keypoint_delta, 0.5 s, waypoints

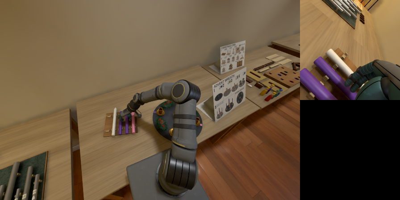R -165 688 434, 0 100 1, -99 0 -12, 36, tips 12 15 104, 18 63 105, 3 63 105. Base. Head -22 48. Camera 767, 0 74 67, 100 0 0

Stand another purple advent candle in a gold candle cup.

R498527500496500496505500495t500500500i500500500
